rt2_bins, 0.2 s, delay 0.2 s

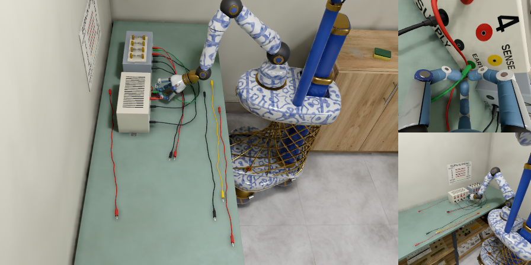R 620 124 42, 85 9 -52, 35 -83 43, 15, tips 0 -16 133, 13 8 133, -14 8 133. Base. Camera 438 1528 1397, -2 -65 -76, -100 -6 7

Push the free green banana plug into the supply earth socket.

0 128 128 128 128 128 128 255 128 131 128 126 127 128 130 127 128 128 128 128
